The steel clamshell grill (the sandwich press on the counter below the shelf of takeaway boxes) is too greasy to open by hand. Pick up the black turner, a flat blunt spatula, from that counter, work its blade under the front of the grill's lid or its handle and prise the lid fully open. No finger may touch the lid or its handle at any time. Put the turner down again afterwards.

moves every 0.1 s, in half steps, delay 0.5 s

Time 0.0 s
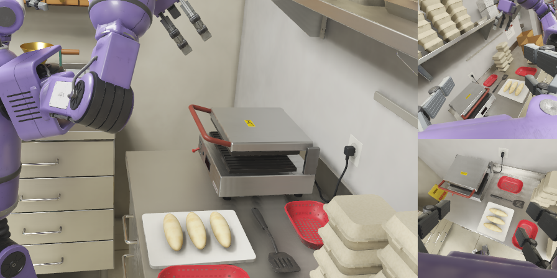C524 R497567552550573546540528413128e462585468 L399565646584507447447525419128e325642681

hold
R502502502500502500500
R504506504498506500500
R511516511498510502500
R517524517498516504500
R523536523496524504500
R530544530494532504500
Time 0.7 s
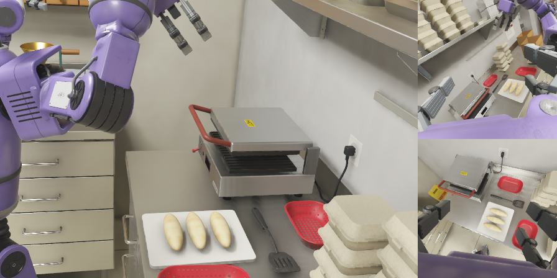C524 R497567552551573546539528412128e462585468 L399565645584507447447525419128e325642681

R536552534496534506500
R540560536496534506491
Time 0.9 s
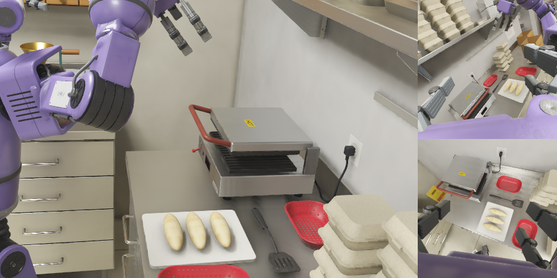C524 R498569553552574543536527411128e462584468 L399565645584507447447525419128e325642681

R544566533498534506500e534484534
R548572533502534508480
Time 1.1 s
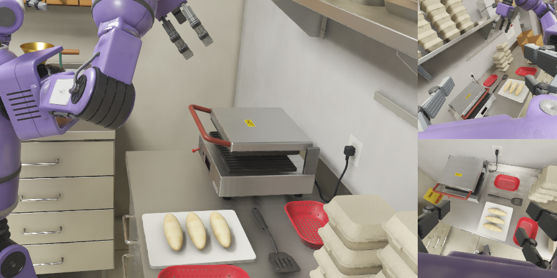C524 R501573555554575537527527407128e463582469 L399565645584507447447525419128e325642681

R550578533504532508500
R550582531506528506469
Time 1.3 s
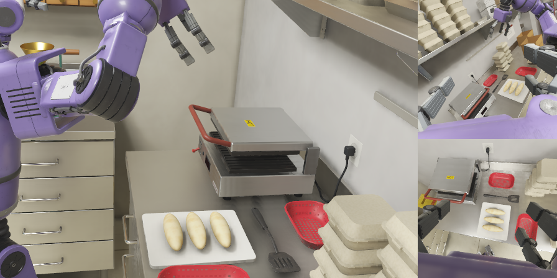C524 R505578559556577529514525404128e465579472 L399565645584507447447525419128e325642681

R548584529510524505500
R548586527512520505483
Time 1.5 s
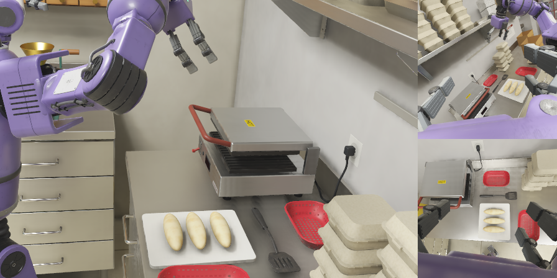C524 R510586563558579520500525403128e469577476 L399565646584507447447525419128e325642681

R545588523512518505500
R545588521514516505485
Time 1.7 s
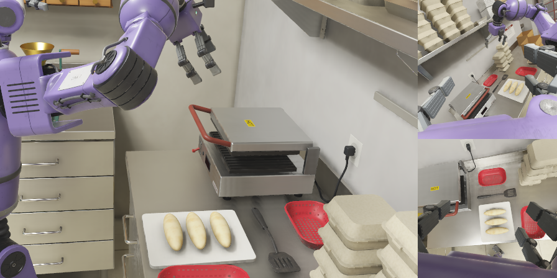C524 R515595567557581514487526404119e473575480 L399565645584507447447525419128e325642681

R545588521514516503500
R543588521514516503486
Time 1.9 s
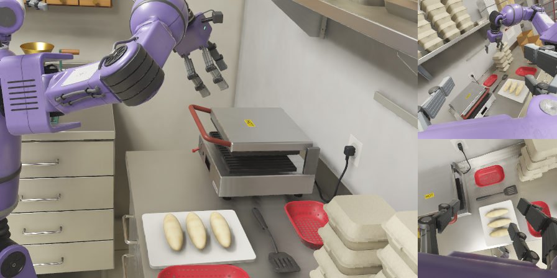C524 R521604570557582511477529407097e475575482 L399565646584507447447525419128e325642681

R539590522512516505500
R539590522512516507486
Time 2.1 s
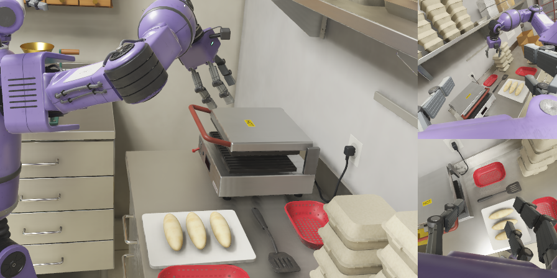C524 R526614573556582511469532410086e477575484 L399565645584507447447525419128e325642681

R539592524510518507500
R539592522510520507492
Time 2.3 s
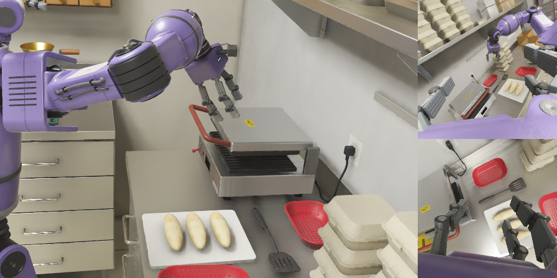C524 R531624575555583511463536414075e478575486 L399565645584507447447525419128e325642681

R539592522509522512500
R537590522509524514500
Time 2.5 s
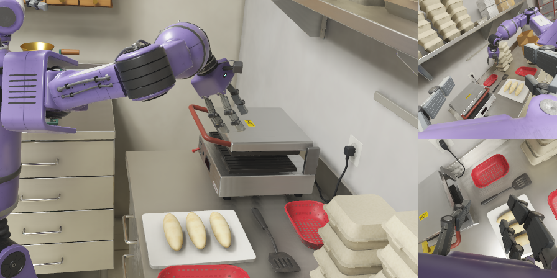C524 R536634577554583512457539419064e481576489 L399565645584507447447525419128e325642681

R537588524507524518500
R537584522505526522500
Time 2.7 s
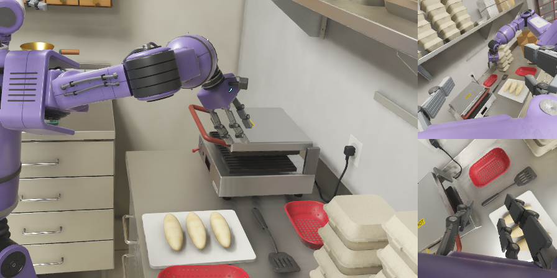C524 R540645580552584511450541424053e486578493 L399565645584507447447525419128e325642681

R535574522503526522500e535536556
R531566520503524524500
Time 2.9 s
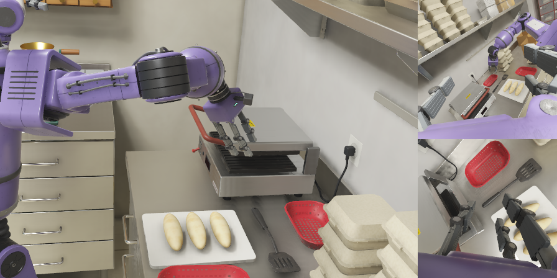C524 R545655582550586510442541430049e490581498 L399565645584507447447525419128e325642681

R527558520504524526500
R525556515502524526500
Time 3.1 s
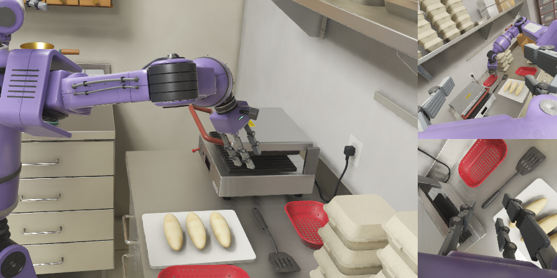C524 R549665584545589508433539437049e495586503 L399565645584507447447525419128e325642681

R525560515500522526500
R523568513500522526500
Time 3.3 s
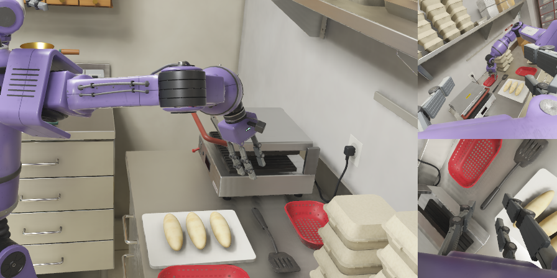C524 R553674586537593504423533445049e499591510 L399565645584507447447525419128e325642681

R519570513499520524500
R517570509499516520500
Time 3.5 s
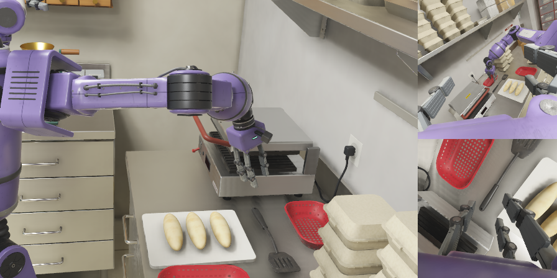C524 R556681589527596503416525453049e502595516 L399564646584507447447525419128e325642681

R512566505501510512500
R506560502500506506500
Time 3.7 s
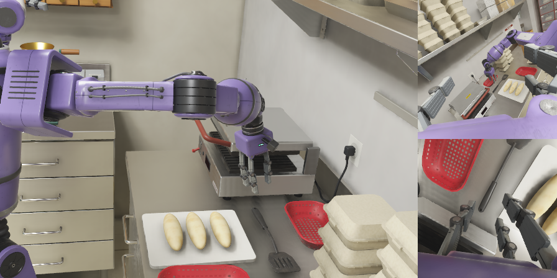C524 R559688590517599501409516461049e505600523 L399564645584507447447525419128e325642681

R502546500
R500530500500500500500
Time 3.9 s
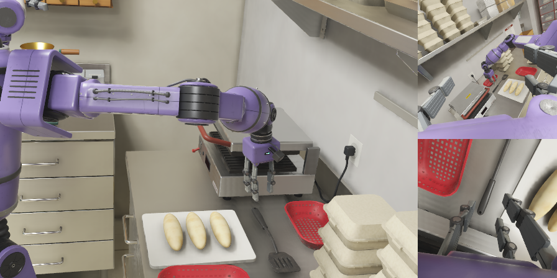C524 R561696592507600500405506468049e507606529 L399565646584507447447525419128e325642681

R500516500
hold
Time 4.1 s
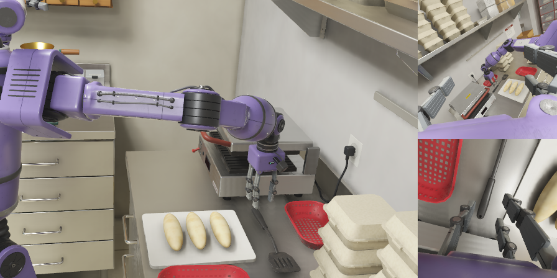C524 R562703592501600500404501472049e508612535 L399565646584507447447525419128e325642681

R502500500
hold
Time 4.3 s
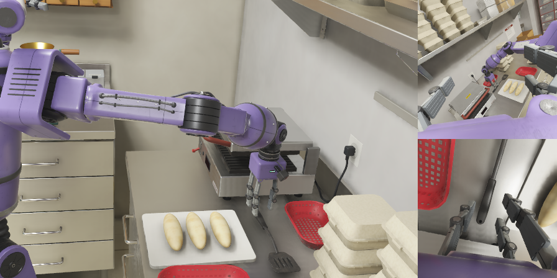C524 R562709592500600500404500474049e508616537 L399565645584507447447525419128e325642681

R500500500
R500504500
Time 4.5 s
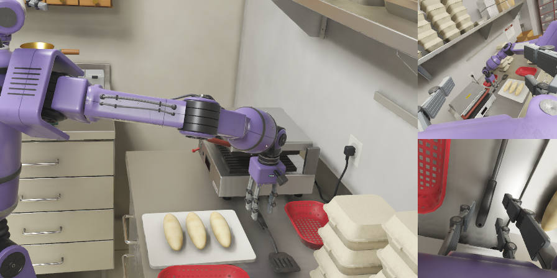C524 R562711593500600500404500473049e508617537 L399565645584507447447525419128e325642681

R500508500
R500510500
R500510500
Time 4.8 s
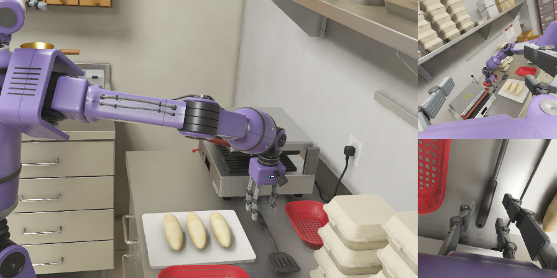C524 R563711592500600500404500473049e508617537 L399565645584507447447525419128e325642681

R500510500
R500510500
R500510500
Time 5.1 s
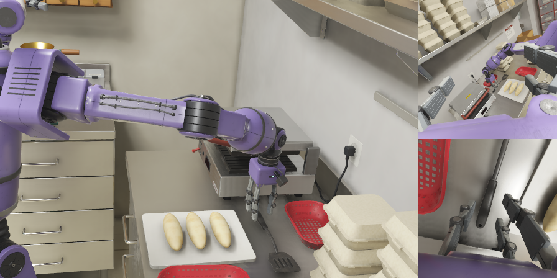C524 R563711593500600500404500473049e508618538 L399565645584507447447525419128e325642681

R500510500
R500510500
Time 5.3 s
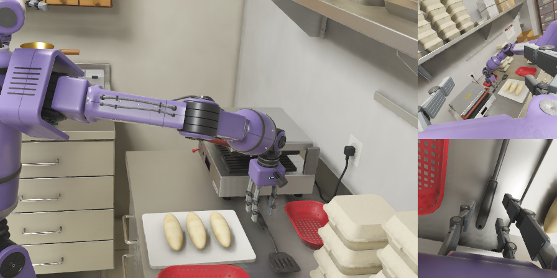C524 R563712592500600500404500473049e508618538 L399565645584507447447525419128e325642681

R500510500
R500510500
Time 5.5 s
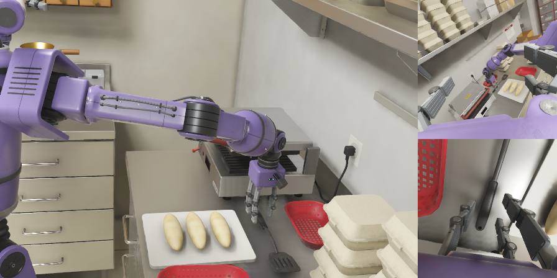C524 R563714592500600500404500473049e508619538 L399565645584507447447525419128e325642681

R502510500
R500510500
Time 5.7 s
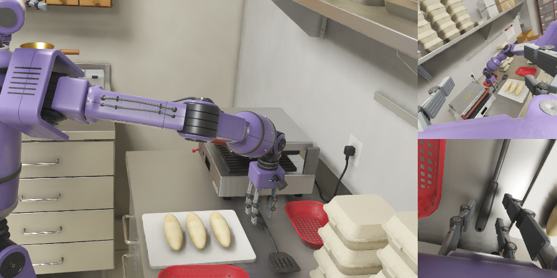C524 R563715592500600500404500473049e507620539 L399565645584507447447525419128e325642681

R500510502
R500510500
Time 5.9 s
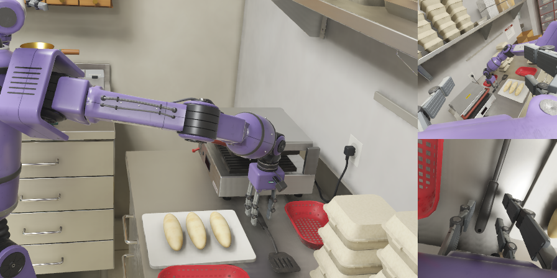C524 R562716592500600500404500473049e507620539 L399565645584507447447525419128e325642681

R500510500
R500500500
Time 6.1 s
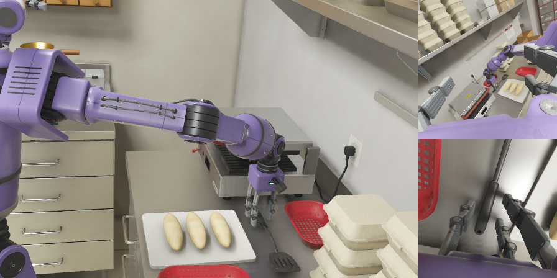C524 R563717592500600500404500473049e507621539 L399565645584507447447525419128e325642681

hold
hold
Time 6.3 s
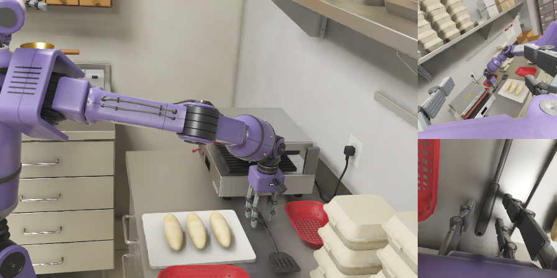C524 R563718592500600500404500473049e507622540 L399565645584507447447525419128e325642681

hold
hold
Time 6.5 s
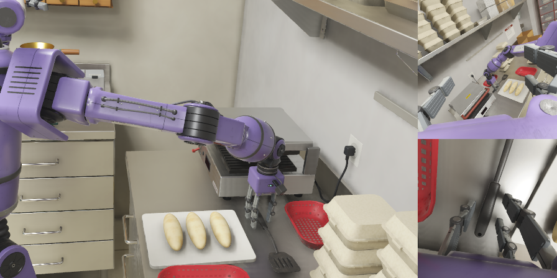C524 R563719593500600500404500473049e507622540 L399564645584507447447525419128e325642681

hold
R500500500500500500460
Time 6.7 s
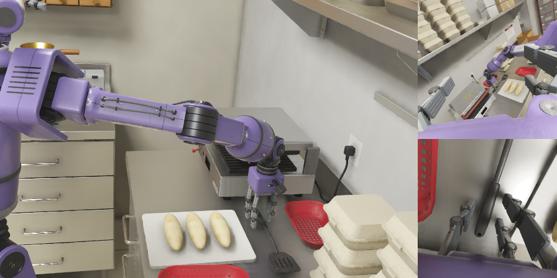C524 R563718593500600500404500473049e507622540 L399565646584507447447525419128e325642681

R500500500500500500460
R500500498500500500460
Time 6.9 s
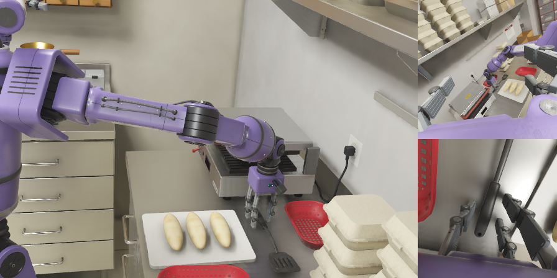C524 R563719593500600500404500473049e507622540 L399565646584507447447525419128e325642681

hold
R500500500500500500460
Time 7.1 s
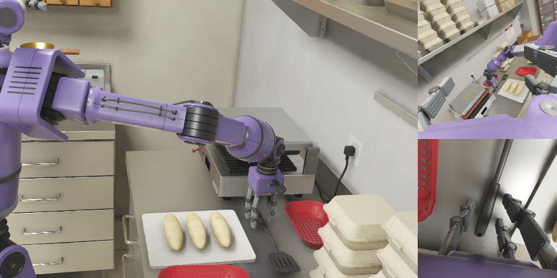C524 R563718593500600500404500473049e507622540 L399565645584507447447525419128e325642681

R500500502500500500470
hold
R500500500
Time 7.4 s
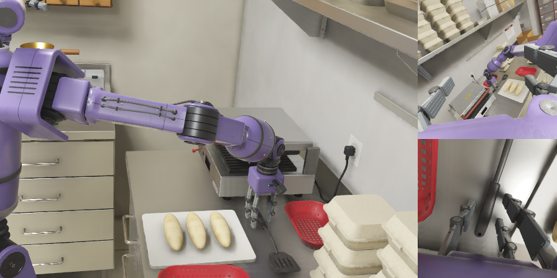C524 R563718593500600500404500473045e507622540 L399565645584507447447525419128e325642681

hold
hold
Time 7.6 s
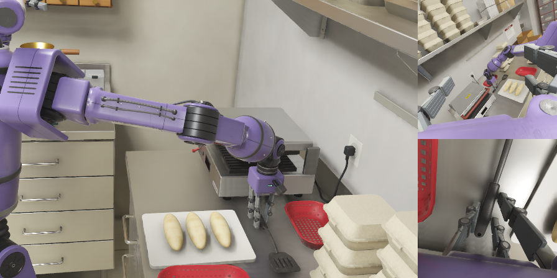C524 R563718592500600500404500473022e507622540 L399565645584507447447525419128e325642681

R498492500
R496478500
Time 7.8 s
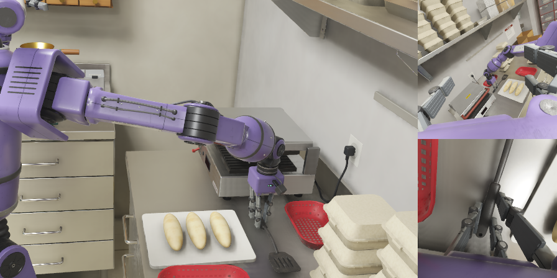C524 R563718593500600500404500473022e507622540 L399565645584507447447525419128e325642681

R490460501500494500500
R478446499502486498500
R458444500502478496500
R442450499502470496500
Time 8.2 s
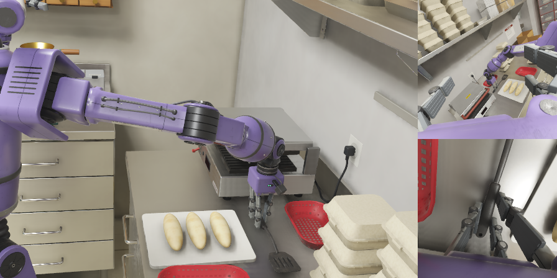C524 R562718593500600500404500473022e507621539 L399565646584507447447525419128e325642681

R434462500502466496500
R432470500500464498500
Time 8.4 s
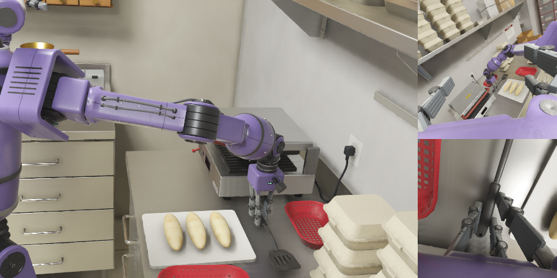C524 R562714593500600500404500472022e508618537 L399565645584507447447525419128e325642681

R430480500498464498500
R428484502498466496500
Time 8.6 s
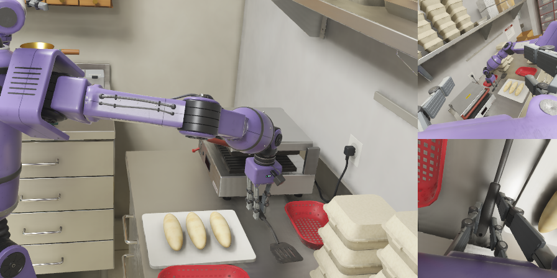C524 R557707593502600501407503464022e507612532 L399565645584507447447525419128e325642681

R424486502498466496500
R422488501496464496500
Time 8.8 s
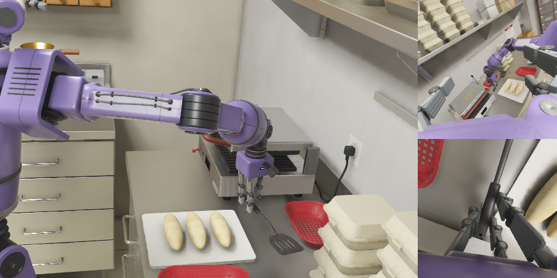C524 R550703593505600502413505452022e506607526 L399565645584507447447525419128e325642681

R416490499494466494500
R412492499490468495500
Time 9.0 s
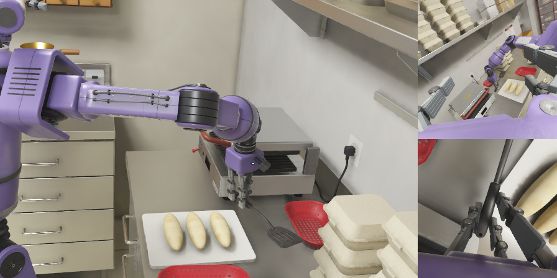C524 R542701593506600502420506440022e505604522 L399565645584507447447525419128e325642681

R406490500486468495500
R402490500484470495500
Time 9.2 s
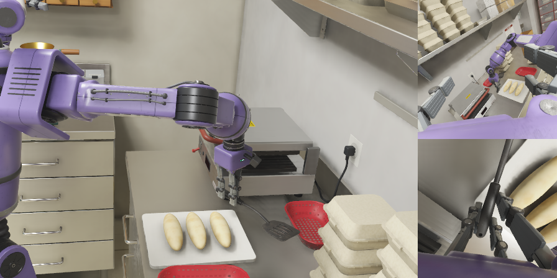C524 R534699593507600503429507430022e504602519 L399565645584507447447525419128e325642681

R400492500480476493500e510510541
R398492500476480493500
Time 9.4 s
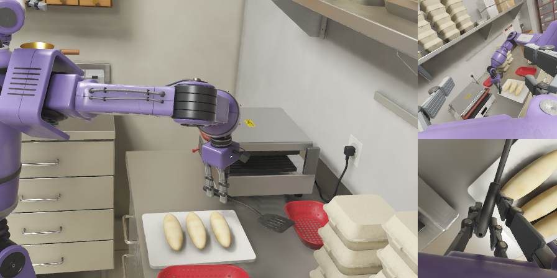C524 R524698593510600501439507421022e504600518 L399565645584507447447525419128e325642681

R400492502472484494500
R400494504469486492500
